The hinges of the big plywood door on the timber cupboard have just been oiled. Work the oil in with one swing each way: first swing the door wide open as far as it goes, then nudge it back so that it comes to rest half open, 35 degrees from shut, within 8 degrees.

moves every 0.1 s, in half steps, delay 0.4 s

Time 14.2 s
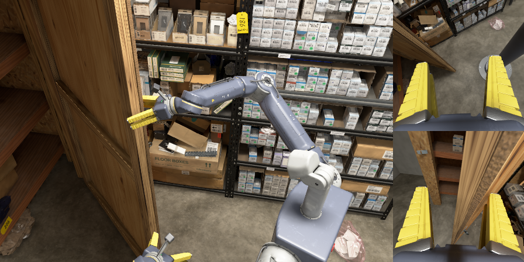C541 R439704510406531515516500599110e566701550 L477781415531562572586515451110e474808316

R432500452500494500500
R432500454500494500500
R434500458499494503500
R437500463499494503500
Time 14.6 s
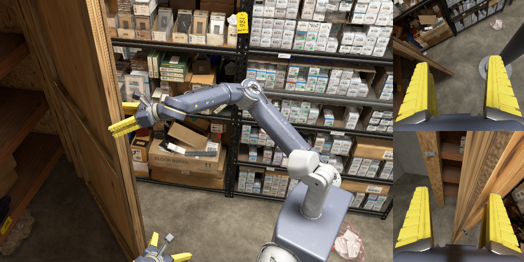C541 R421704497405531509510500600110e549704536 L477781415531562572586515451110e474808316

R442500465501494502500
R447498467
R452500474500496500500
R456500476
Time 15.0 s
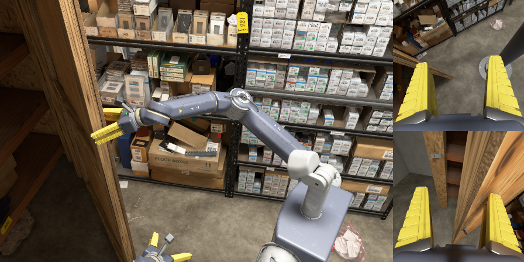C541 R409704489405531506506500600110e540706527 L477781415530562572586515451110e474808316

R465498481501496502500
R473498484
R484500494
hold
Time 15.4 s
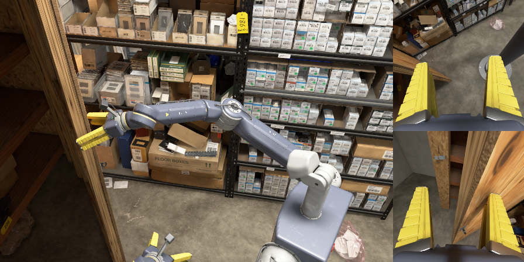C541 R398704483405531502503500600110e531710515 L477781415531562572586515451110e474808316

R500500500
hold
R502500499
R513498499
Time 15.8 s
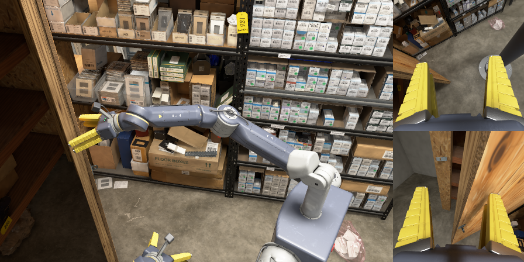C541 R393703481405531501501500600110e527712508 L477781415531562573586515451110e474808316

R530494499
R558488502e542466553
R584486501
R602482501
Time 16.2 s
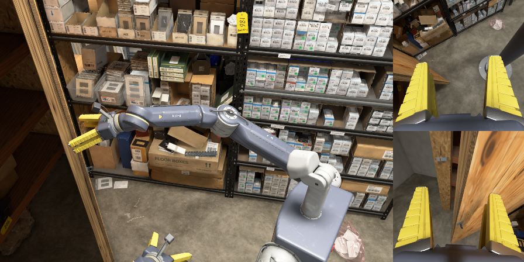C541 R394703481405530501501500600110e527712508 L477781415531562573586515451110e474808316

R606484499
R604484500
R596484497
R572488499
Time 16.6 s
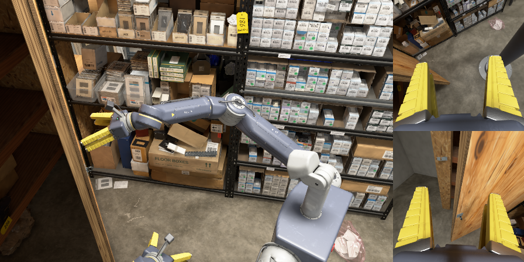C541 R410701480405530502502500600110e538704522 L477781415531562573586515451110e474808316

R546492499
R522496499
R508498498499500498500
R500500500
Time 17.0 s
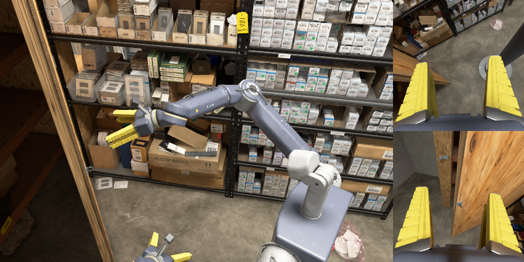C541 R427698480404530502502499600110e548699531 L477781415531562573586515451110e474808316

hold
hold
hold
hold
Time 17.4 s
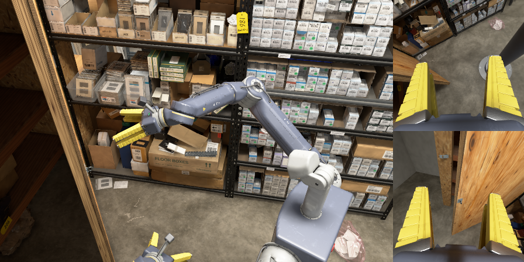C541 R432697480405530501502500600110e552697534 L477781415531562573586515451110e474808316

hold
hold
hold
hold
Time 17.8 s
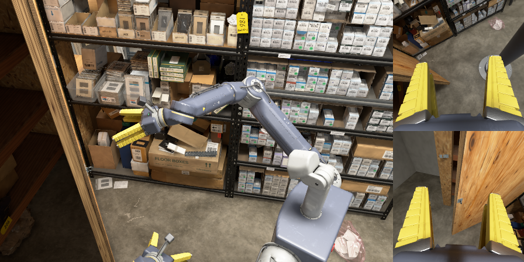C541 R431697480405531501501500600110e552697534 L477781415531562573586515451110e474808316

hold
hold
hold
hold
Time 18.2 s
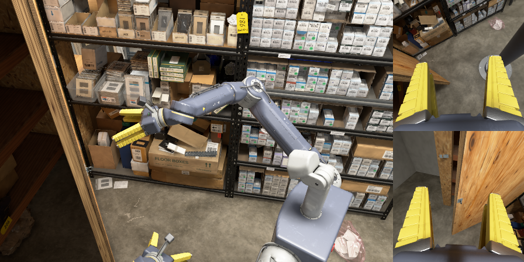C541 R431697480405531501501500600110e552697534 L477781415531562573586515451110e474808316

done
